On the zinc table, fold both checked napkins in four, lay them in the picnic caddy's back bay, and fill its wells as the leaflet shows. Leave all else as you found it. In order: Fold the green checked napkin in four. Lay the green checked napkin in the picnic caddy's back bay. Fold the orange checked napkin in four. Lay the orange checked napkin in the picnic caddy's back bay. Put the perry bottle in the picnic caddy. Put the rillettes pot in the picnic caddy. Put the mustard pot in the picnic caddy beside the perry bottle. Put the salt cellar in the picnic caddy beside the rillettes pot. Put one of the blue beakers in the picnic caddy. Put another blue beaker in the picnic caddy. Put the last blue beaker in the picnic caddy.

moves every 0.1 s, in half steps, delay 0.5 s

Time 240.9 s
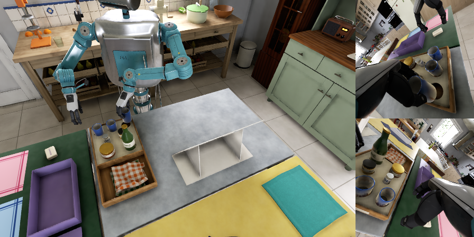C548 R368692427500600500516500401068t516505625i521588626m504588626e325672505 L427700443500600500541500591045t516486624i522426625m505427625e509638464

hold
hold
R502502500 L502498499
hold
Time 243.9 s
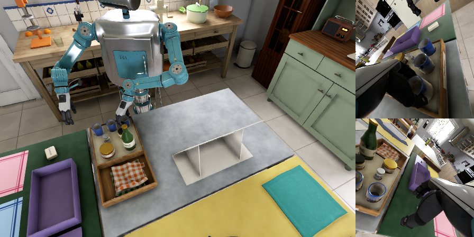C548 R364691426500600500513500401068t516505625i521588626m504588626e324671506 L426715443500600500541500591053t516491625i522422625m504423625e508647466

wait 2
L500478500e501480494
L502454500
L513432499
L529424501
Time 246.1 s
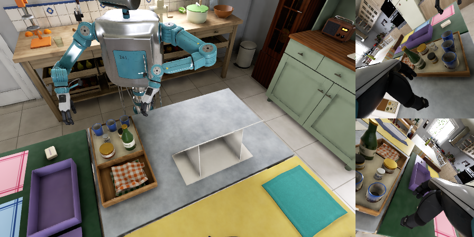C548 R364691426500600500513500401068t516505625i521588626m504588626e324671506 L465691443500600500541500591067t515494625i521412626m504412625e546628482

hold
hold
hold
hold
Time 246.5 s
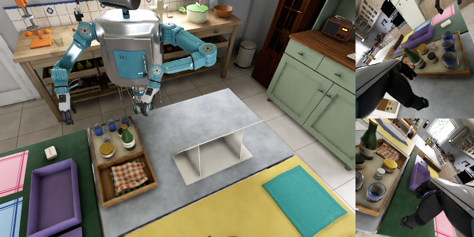C548 R364691426500600500513500401068t516505625i521588626m504588626e324671506 L465691443500600500541500591067t515494625i521412626m504412625e546628482

hold
hold
hold
hold
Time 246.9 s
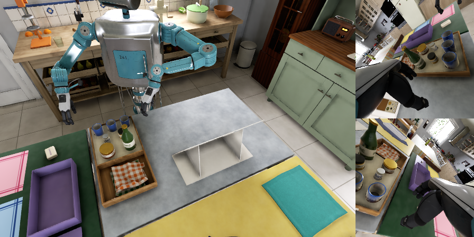C548 R364691426500600500513500401068t516505625i521588626m504588626e324671506 L465691443500600500541500591067t515494625i521412626m504412625e546628482

done
